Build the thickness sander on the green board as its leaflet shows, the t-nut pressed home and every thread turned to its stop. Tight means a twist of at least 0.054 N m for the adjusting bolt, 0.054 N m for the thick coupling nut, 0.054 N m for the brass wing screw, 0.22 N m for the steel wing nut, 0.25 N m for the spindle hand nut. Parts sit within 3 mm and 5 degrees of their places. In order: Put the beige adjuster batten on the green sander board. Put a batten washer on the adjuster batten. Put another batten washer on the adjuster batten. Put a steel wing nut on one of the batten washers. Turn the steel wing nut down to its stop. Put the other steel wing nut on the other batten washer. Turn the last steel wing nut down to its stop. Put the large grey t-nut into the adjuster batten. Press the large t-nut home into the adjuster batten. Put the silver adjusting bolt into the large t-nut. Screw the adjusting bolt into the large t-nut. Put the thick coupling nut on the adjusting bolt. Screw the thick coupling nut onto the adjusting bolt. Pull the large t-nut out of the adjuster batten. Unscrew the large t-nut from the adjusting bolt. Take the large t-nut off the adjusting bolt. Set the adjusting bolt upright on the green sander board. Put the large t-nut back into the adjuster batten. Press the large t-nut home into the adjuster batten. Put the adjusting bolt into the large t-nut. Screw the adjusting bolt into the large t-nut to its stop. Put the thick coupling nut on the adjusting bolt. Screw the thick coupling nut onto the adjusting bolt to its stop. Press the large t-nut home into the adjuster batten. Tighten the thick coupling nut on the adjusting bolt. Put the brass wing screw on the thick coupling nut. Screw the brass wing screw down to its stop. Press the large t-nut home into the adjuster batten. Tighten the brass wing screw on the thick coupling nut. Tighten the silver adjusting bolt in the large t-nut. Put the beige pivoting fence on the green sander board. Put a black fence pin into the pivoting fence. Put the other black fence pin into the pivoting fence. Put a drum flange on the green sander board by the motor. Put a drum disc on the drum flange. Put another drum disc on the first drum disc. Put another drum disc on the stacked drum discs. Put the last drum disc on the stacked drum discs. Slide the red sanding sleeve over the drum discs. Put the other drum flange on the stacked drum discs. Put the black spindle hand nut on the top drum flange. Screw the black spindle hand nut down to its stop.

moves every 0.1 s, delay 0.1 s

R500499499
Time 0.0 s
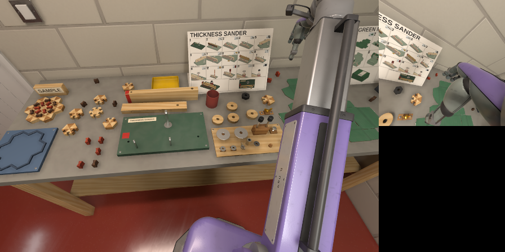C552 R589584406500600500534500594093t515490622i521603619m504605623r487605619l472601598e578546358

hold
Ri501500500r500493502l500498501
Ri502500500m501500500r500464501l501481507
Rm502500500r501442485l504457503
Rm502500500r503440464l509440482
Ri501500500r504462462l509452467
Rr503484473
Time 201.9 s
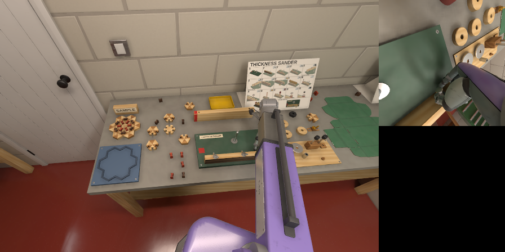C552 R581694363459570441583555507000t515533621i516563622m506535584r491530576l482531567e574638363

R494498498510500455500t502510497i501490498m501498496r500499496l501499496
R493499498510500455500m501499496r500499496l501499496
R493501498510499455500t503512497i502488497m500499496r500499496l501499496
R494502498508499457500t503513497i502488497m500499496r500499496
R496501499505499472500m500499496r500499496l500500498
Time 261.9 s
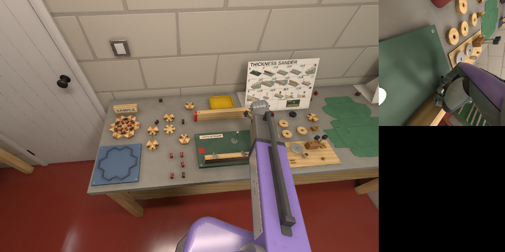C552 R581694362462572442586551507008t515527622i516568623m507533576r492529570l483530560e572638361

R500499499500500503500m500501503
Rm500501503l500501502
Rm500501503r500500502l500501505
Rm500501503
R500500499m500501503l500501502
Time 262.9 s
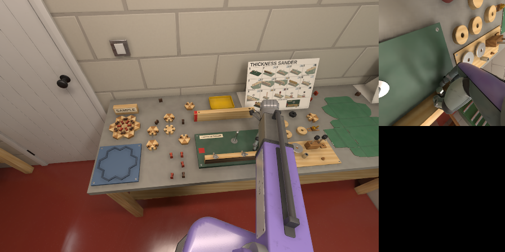C552 R581694362453566441578562506011t515526622i515569623m506536587r492531578l482532570e578638362

hold
R502500499499500507500t500502500i500498500
R503500499499500514500t500504501i500496500
R503500499499500512500i501496500
Rt500504500i501495499
Rt500501500i500499500
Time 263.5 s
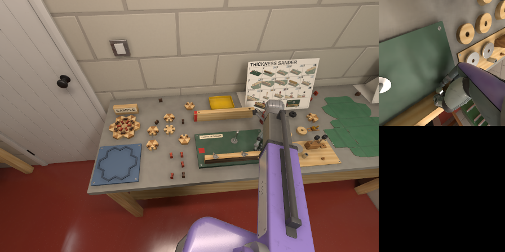C552 R581694362445559440570571506007t515529622i515566623m506536587r492531578l482532570e583639363

R500499499501500497500t500505498i500495499m501500499r500500499l501500500
R498498499502500483500t501509497i501491498m501498496r500499496l501500497
R496496499503500467500t501513495i502487497l502499496
R494496498506501457500t501511496m500498496r500499496
R493496498508501455500m500498496r500499496l502499496
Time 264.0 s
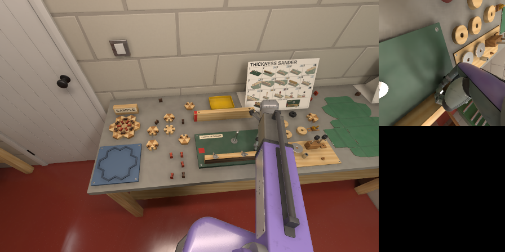C552 R581694362458570442583555507000t515534621i516561622m507535584r492530575l482532567e574638362

R493497498510501455500t502509497m500498496r500499496l501499496
R493499498510500454500m500499496r500499496l501499496
R493500498509499454500m500499496r500499496l501500496
R493501498508498458500m500499496r500499496
R496501499505498472500m500499496r500499496l500500498
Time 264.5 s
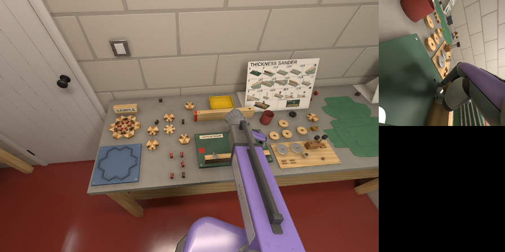C552 R580694361522586454598480508000t515534621i516562622m507532578r492529570l484530561e543648355

Rm500499496r500499496l500500498
R500500500501500497500
Rm500500497r500500497l500501499
hold
hold
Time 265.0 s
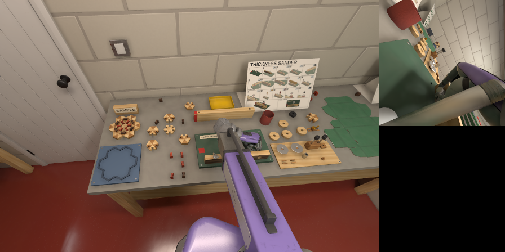C552 R580695362543580458589456508000t515535620i516562622m507532572r492528565l483531557e535657353

Rt501504499i501494499
R501499499499500504500t501500500i500499500m500500501r500500501l500499500
R504498500496501521500t500499500i500501500
R507498500492502539500t500499500
R509498500490501550500t500499500
R509499501489500553500t500499500i500501500
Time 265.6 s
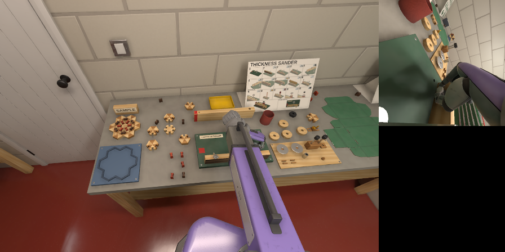C552 R581695361513587452599490508000t515533621i516564623m507532572r492528566l483530557e543648355

R509500501490499554500t500495500i500504500m500500501l500500501
R508501501493499550500t500493500i500506500m500502505r500500503l501500504
R505500500496500533500t500493501i499505500m500501506r499503507l500501508
R503499500499500514500t500496501r499502507l500501506
Rm500500506r499501505l499503506
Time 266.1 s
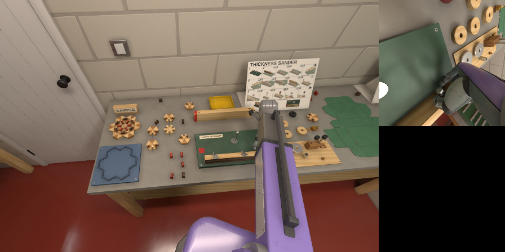C552 R581694362454566441579561507011t515525621i515570623m507533578r492529571l483530563e576638362

Rm500501505r500501503l500502506
Rm500501503r500501503l500501506
R500500499499500504500t500504500i500499500m499503505r500501503
R501500499499500511500t500505500i500495500
R502500499499500513500t500505500i501492499
